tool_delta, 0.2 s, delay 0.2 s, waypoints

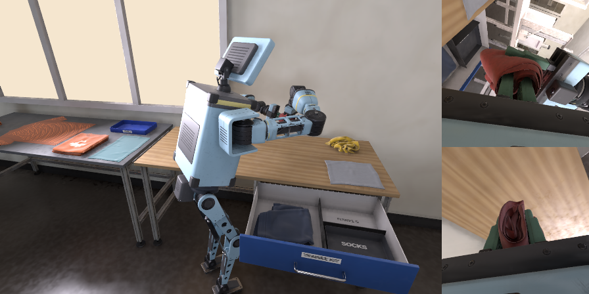R 396 556 1441, -9 97 21, -70 9 -71, 32. L 378 537 1456, 69 21 -69, 21 -97 -8, 8. Base. Camera 1031, -1 44 90, 100 3 0

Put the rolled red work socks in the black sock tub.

R498500500501500499484 L501500501500501499502 B500500500
